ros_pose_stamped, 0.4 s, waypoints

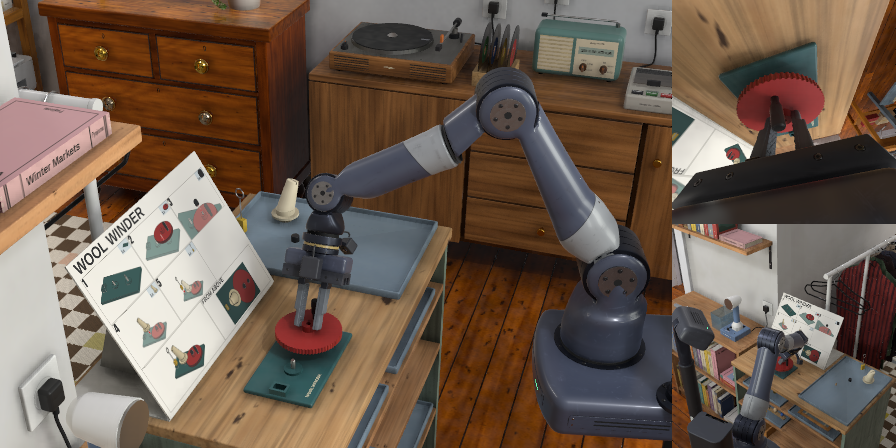R 585 121 63, 12 49 -86, -97 24 0, 23. Base. Camera 389 1437 1039, 10 -86 -51, -99 -10 -1
pose: {position: {x: 0.5847, y: 0.1212, z: 0.0631}, orientation: {x: -0.594, y: 0.761, z: 0.159, w: 0.206}}
gripper: {position: 0.0233}
base: {forward: 0.0000, left: 0.0000, turn_left: 0.000}

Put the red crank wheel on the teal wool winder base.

pose: {position: {x: 0.5848, y: 0.1209, z: 0.0466}, orientation: {x: -0.598, y: 0.758, z: 0.160, w: 0.204}}
gripper: {position: 0.0000}
base: {forward: 0.0000, left: -0.0001, turn_left: 0.000}
